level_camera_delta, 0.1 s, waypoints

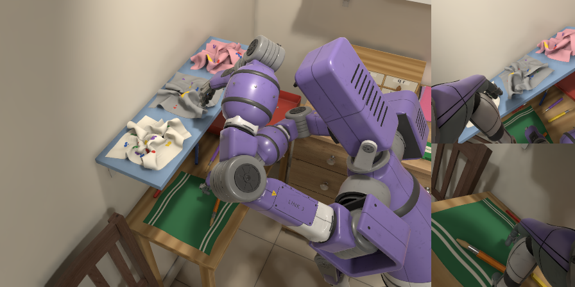R -40 1122 791, -1 100 0, -96 -1 27, 37, tips 16 10 116, 15 81 114, 6 43 75, -10 40 66. L 2 719 811, 0 100 0, 89 0 -46, 96, tips 15 12 123, 21 -106 124, 4 -106 125, -13 -107 122. Base. Camera 1168, -3 73 68, 100 4 0

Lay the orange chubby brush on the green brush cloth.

R500501500500501500492t501507490i501494493m500500500r500500500 B500500500
